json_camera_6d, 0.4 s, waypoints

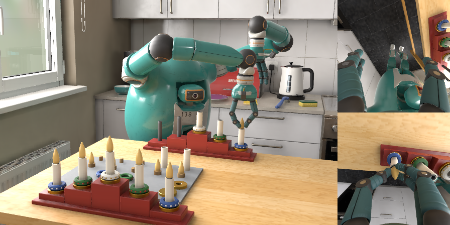R 270 40 1510, -2 98 21, -98 -5 17, 7, tips 0 -13 145, 12 12 146, -12 11 146. L 359 -125 1715, 0 98 19, -66 14 -74, 126, tips 0 75 145, 12 -74 147, -12 -74 147. Base. Camera 467, 1 -98 -20
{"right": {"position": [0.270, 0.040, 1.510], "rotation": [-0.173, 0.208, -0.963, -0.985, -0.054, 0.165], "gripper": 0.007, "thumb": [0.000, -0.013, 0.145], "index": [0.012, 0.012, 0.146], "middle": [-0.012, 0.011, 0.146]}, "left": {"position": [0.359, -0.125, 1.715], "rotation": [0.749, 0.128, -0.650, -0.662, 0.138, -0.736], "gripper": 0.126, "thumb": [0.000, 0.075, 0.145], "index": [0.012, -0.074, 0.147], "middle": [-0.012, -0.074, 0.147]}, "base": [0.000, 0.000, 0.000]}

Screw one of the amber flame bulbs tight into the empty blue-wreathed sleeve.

{"right": {"position": [0.269, 0.040, 1.508], "rotation": [-0.859, 0.098, -0.502, -0.512, -0.187, 0.839], "gripper": 0.000, "thumb": [0.000, -0.001, 0.140], "index": [0.012, 0.004, 0.143], "middle": [-0.012, 0.004, 0.143]}, "left": {"position": [0.359, -0.125, 1.714], "rotation": [0.740, 0.129, -0.660, -0.673, 0.134, -0.728], "gripper": 0.126, "thumb": [0.000, 0.075, 0.145], "index": [0.012, -0.074, 0.147], "middle": [-0.012, -0.074, 0.147]}, "base": [0.000, 0.000, -0.001]}
